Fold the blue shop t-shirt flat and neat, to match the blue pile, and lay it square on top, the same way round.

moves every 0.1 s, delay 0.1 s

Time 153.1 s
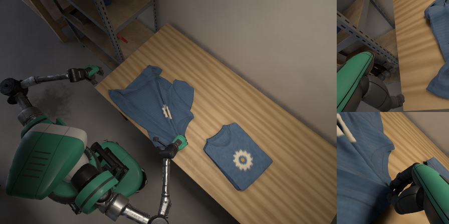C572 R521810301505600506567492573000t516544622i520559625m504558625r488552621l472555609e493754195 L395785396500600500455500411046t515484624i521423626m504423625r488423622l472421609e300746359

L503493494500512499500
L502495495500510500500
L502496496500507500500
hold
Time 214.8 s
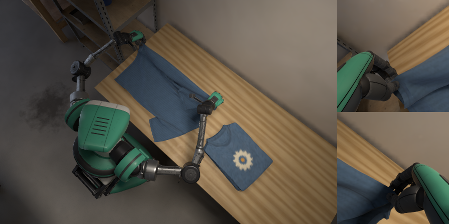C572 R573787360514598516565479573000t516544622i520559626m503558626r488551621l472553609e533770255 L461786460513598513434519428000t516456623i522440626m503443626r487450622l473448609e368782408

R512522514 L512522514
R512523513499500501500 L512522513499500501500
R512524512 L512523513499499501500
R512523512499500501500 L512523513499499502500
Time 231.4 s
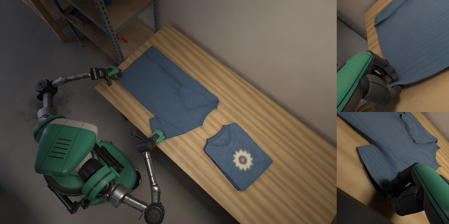C572 R487818309501600501561499579000t516544620i521558624m504558623r488558621l473560609e488777205 L416817414504600504433506426012t516465623i521439625m504437625r487440622l472438609e314788380

R501502500t503520490i500486495m500496499r500499500l500498500 Lt503474487i499515494m500508497l500501500
Lt503474486i499516493m501508497r500501500l500501500
Rt505529483i499480492m501492497r500499500 Lt504471483i499520492m501508497r500502500l500502500
Rt505529482r500498500l500499500 Lt505470482i499521491
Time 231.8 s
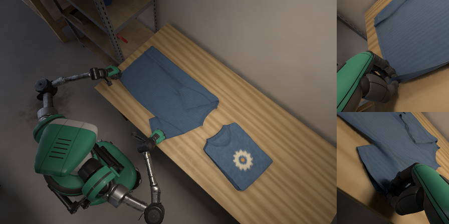C572 R487818309501600501561499579000t516545621i521559624m504557623r488557621l473559609e488777205 L416818414504600504433506426000t516455620i520442624m504443623r487442622l473440609e314788380

R500503500t505531481i499478491m501492497l500499500 L501504500t505470481i498522490m500509497r500502500l500502500
Rt506532480i500476490m500492497r500498500l500498500 L501504500i495522490m500510496r500503500l500503500
R501503500 Lt505472482
Rt507532479i502475489m500491496r500498500l500498500 Li497523490m501510496r500502500l500502500
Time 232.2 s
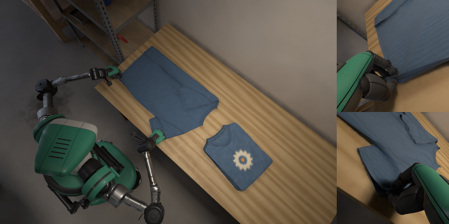C572 R487818309501600501561498579000t514546621i517559625m504556623r488555621l473557609e488777205 L416818414505600504433506426000t515450619i523443624m504443623r487445622l473443609e314788380

R500503501t506533479 Lt507472482
Ri499475489 Li499524489m501510496r500501500l500501500
Rm501491497r500499500l500499500 L500504501m501511496r500501500l500501500
Rt506532479i498475489r500499500 Lt507471481l500501500
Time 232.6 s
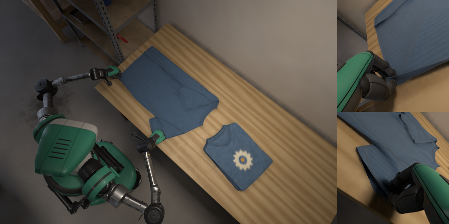C572 R487818309501600501562498579000t516547621i522558625m504555623r488554621l473556609e488777205 L416817414505600505433506426000t514450619i521443625m504443624r487447622l473445609e314788380

Rm501490496l500499500 Li497524489r500501500l500501500
R500503500t506533478i498474488r500499500l500499500 Lr500501500
Rt506534478r500499500l500499500 Li497525488l500501500
Rl500499500 Lt507470480m501512495r500501500
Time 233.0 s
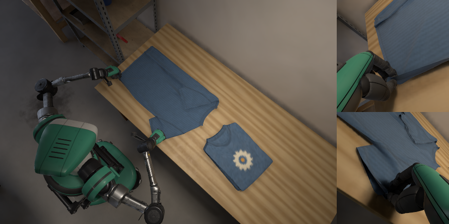C572 R487818309501600502562498579000t516547621i522558625m504554624r488552621l472554609e488777205 L416817414505600505433506426000t514450620i521443625m504444624r487448622l472446609e314788380

Rr500499500
Rm500490495l500499500
hold
hold
Ll500501500
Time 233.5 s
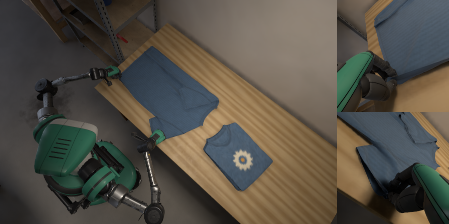C572 R487818309501600502562498579000t515548621i522557625m503555624r488551621l472553609e488777205 L416817414505600505433506426000t514451620i521443625m503444624r487449622l472447609e314788380

hold
R500500501 L500503501
R501496502500501500500 L500501502
R503489504 L501498502499500501500
R505482506 L502494502
R506477507500501500500 L503490503t507469480r500501500
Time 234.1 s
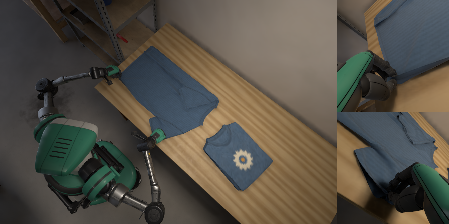C572 R488815310501600502562498578000t515548621i522557625m503555624r488551621l472553609e489776206 L417817414504600504433505426000t514451620i521443625m503444625r487449622l472448609e315788380

R508475508501501499500 L503489504500500501500i498526487
R509474509501501499500 L504489504
R510475511501501499500 L504489504
R510476512501501499500 L505490505
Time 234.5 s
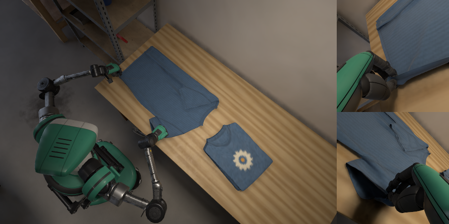C572 R491805314502600503563497577000t515548621i522557625m503555624r488551621l472553609e490775210 L418812416503600503433504426000t514450620i522443626m503443625r487450622l472448609e318788381

R511477512501500498500 L505490505
R512477513502500498500e504493513 L505491505
R513478514502500498500e503490512 L505491505
R513479514502500498500e503491512 L505491506
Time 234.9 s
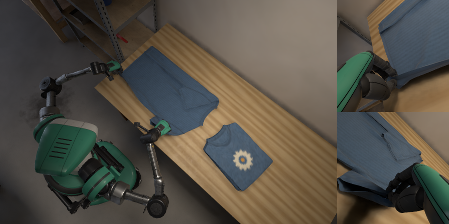C572 R496795319504600505564494577000t515548621i522557625m503555624r488551621l472553609e492772216 L420809418503600503432504426000t514450620i522443626m503443625r487450622l472448609e321787382

R513480515502500498500e504495514 L505491506
R514483515502500499500e504498516 L506494506
R516481517502500499500e503495516 L506493508
R516481517502500498500 L507491507499500500500t507469479
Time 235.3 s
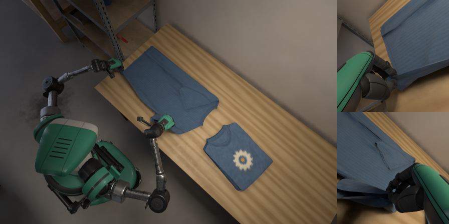C572 R502787325505600507563491577000t515548621i522557625m503555624r488551621l472553609e494770222 L422805421503600503432504426000t514450620i522443626m503443625r487450622l472448609e325787383

R515483517502500498500 L506493506
R516485517502500498500 L506495507
R517485518503500498500 L506495509500500501500
R517486519503500498500 L507494508
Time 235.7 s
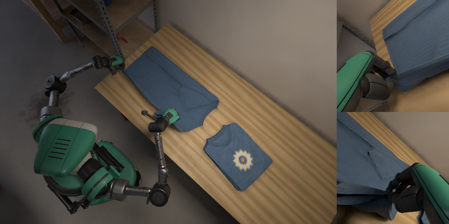C572 R509780333508599509563488577000t515548621i522557625m503555624r488551621l472553609e495767229 L425803423502600502432503426000t514450620i522443626m503443625r487450622l472448609e329786384

R517486519503500497500 L507494507
R518487519503500497500 L507494508
R518488519503500497500 L507495509
R518493520503501497500 L508497508
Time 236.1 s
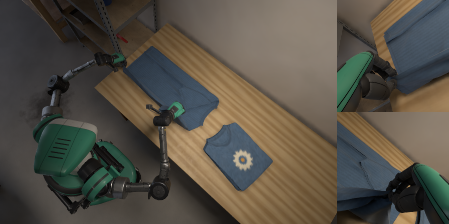C572 R516775341511599513562483576000t515548621i522557625m503555624r488551621l472553609e495766236 L428800427501600502432502426000t514450620i522443626m503443625r487450622l472448609e334785385

R518497520504501497500e499496513 L507499507
R518502519504500497500e500499513 L507500507500500500500
R518505518504500497500e500502512 L507501507499499501500e511497501
R516509518503500498500 L506503507
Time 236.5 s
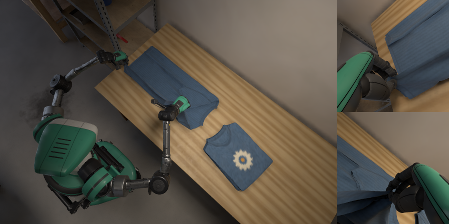C572 R524774349514597517562478575000t515548621i522557625m503555624r488551621l472553609e495764243 L431800430501600501432502426000t514450620i522443626m503443625r487450622l472448609e338785385

R514508516503500498500 L506501506499500501500
R510510511502500498500m502489495 L503504504
R508508508502500498500 L503502503
R505505505 L501501502
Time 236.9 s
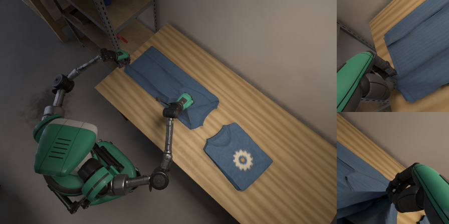C572 R529777355517597520561474575000t515548621i522557625m503555624r488551621l472553609e495766247 L433801432499600500433499426000t514450620i522443626m503443625r487450622l472448609e342784385

L500500500500500500500
hold
hold
hold
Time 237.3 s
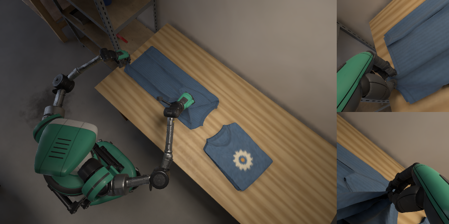C572 R530778356517596521561473574000t515548621i522557625m504555624r488551621l472553609e495767248 L433801432499600499433499426000t514450620i522443626m503443625r487450622l472448609e343784385

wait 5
L499500499
R499499499 B501500500
R498499498 L498500498 B502500500
R497500497 L497499497 B504500500
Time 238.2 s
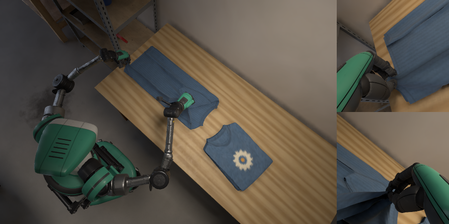C572 R530778356517596521561473574000t515548621i522557625m504555624r488551621l472553609e495767248 L433802432499600500433499426000t514450620i522443626m503443625r487450622l472448609e342784385

R496500496 L496500496 B505500500
R495500494 L496499495 B507500500
R494500493 L495500493 B508500500
R494499492 L493499492 B510500500
